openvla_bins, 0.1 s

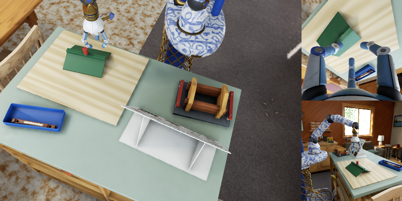R -251 -270 1094, -6 50 86, 9 86 -50, 50, tips 0 -33 147, 29 16 147, -29 16 146. Base. Camera 1022, 7 -50 -86

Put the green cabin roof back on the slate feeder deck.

113 127 139 128 133 138 91 128 128 128 128 128 128 128 128 128 128 128 128
